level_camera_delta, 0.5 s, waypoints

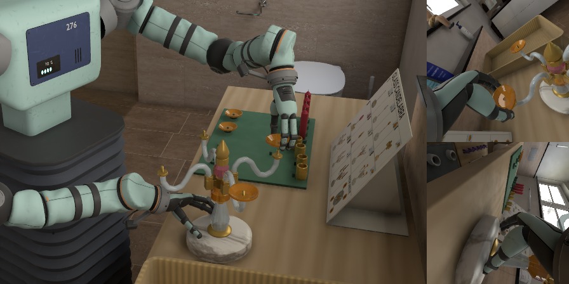R 1 782 1038, 74 59 -32, 45 -8 89, 79, tips 3 -6 103, 13 87 104, 3 85 105. L 158 566 1062, -4 100 0, -29 -1 96, 51, tips 13 -7 105, 20 -70 105, 6 -70 105. Base. Camera 818, 1 48 88, 100 -2 0

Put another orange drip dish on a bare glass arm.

R500507499500500501499t510500501i505498501m500500500 L501511500500500502485t501485499i499508500m500507499 B500500500
